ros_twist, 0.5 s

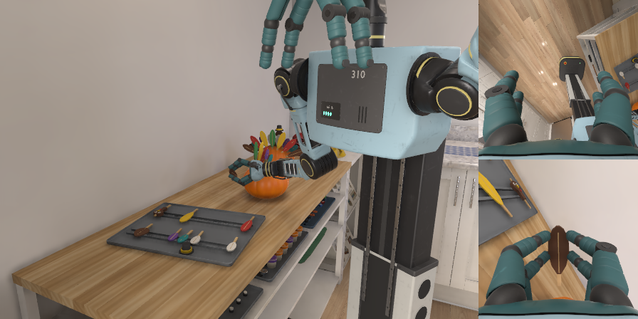R 23 -669 154, 66 -73 -17, -29 -46 84, 20, tips 19 -18 130, 19 18 130, -19 21 130, -19 -20 131. L 448 239 595, 0 0 -100, 0 -100 0, 112, tips 19 66 131, 19 -66 131, -19 -66 131, -19 66 131. Base. Camera 762 583 587, -51 -82 -25, -85 53 -1

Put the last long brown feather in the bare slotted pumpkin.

right_twist: {linear: {x: -0.010, y: 0.010, z: 0.004}, angular: {x: -0.24, y: 0.01, z: -0.25}}
right_gripper: {position: 0.005}
right_thumb: {thumb_x: 0.000, thumb_y: 0.000, thumb_z: 0.000}
right_index: {index_x: 0.000, index_y: 0.000, index_z: 0.000}
right_middle: {middle_x: 0.000, middle_y: 0.000, middle_z: 0.000}
right_ring: {ring_x: 0.000, ring_y: 0.000, ring_z: 0.000}
left_twist: {linear: {x: 0.001, y: 0.001, z: 0.000}, angular: {x: 0.00, y: 0.00, z: 0.00}}
left_gripper: {position: 0.112}
left_thumb: {thumb_x: 0.000, thumb_y: 0.000, thumb_z: 0.000}
left_index: {index_x: 0.000, index_y: 0.000, index_z: 0.000}
left_middle: {middle_x: 0.000, middle_y: 0.000, middle_z: 0.000}
left_ring: {ring_x: 0.000, ring_y: 0.000, ring_z: 0.000}
cmd_vel: {linear: {x: 0.000, y: 0.000}, angular: {z: 0.000}}
